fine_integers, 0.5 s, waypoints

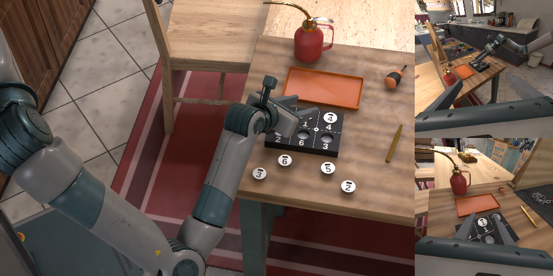R 711 -243 79, 77 28 -57, 34 -94 0, 50. L 576 131 242, 17 -89 -43, -97 -23 8, 128. Camera 97 -1132 1393, 22 56 -80, 89 -46 -7
71132,-24283,7912,-26094,-4653,-13641,5026,57632,13125,24190,17398,-13130,10255,12800

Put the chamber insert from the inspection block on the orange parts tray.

72680,-23706,4249,-26093,-4656,-13641,5026,57645,13130,24189,17394,-13117,10250,12800
